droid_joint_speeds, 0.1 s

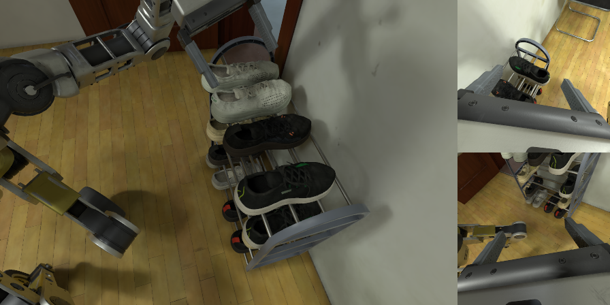R joints 57 42 -38 123 -76 79 -17, 346 -41 728, -7 77 -63, 100 3 -7, 110. L joints 17 74 39 113 -88 100 -10, 380 427 853, 73 -21 -66, -42 -89 -19, 110. Torso joints 50. Camera 514 117 1108, -23 48 -85, 88 48 4

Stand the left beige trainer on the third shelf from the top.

[0.00, 0.00, 0.00, 0.00, 0.00, 0.00, 0.00, 0.00, 0.00, 0.00, 0.00, 0.00, 0.00, 0.00, 0.00, 0.00, 0.000]
